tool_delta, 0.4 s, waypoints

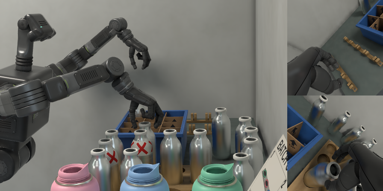R -15 430 1546, 0 100 0, 100 0 0, 55, tips 15 11 125, 24 81 125, 6 81 125, -10 40 66, -21 39 59. L -37 330 2213, 0 100 0, -92 0 39, 26, tips 15 -27 124, 21 -68 126, 4 -67 125, -9 -33 67, -20 -33 62. Base. Camera 1384, -1 21 98, 100 5 0

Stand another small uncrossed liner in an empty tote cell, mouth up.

R500499505500500500487t500506500i500492500m500492500r500500500l500500499 L500500500500500500499t501499499i500500500m500501499r499500501l500500500 B500500500
